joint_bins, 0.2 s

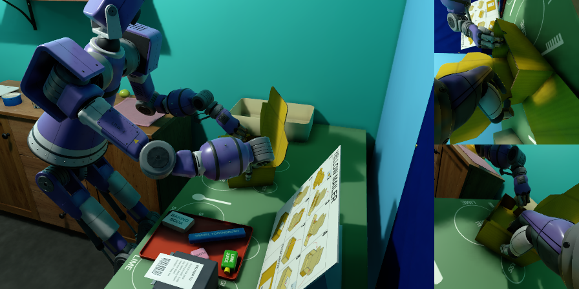R joints 78 10 -48 57 87 -81 -82, 520 38 807, -3 19 -98, -33 92 19, 6, tips 16 36 123, 23 58 124, 6 58 123, -11 44 56. L joints 11 32 2 128 25 -49 -53, 464 269 831, 62 41 -67, -55 84 0, 7, tips 18 -31 107, 18 -63 108, 6 -43 74, -10 -40 66. Torso joints 413. Base. Camera 679 -955 1461, -23 85 -47, 97 25 -2

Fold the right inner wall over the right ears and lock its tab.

136 118 131 97 137 115 99 0 128 123 129 128 130 128 127 131 129 128 128 128 128 128 128 128 128 128 128 19 128 128 128 128 128 128 128 128 128 128 128 128 128 128 128 128
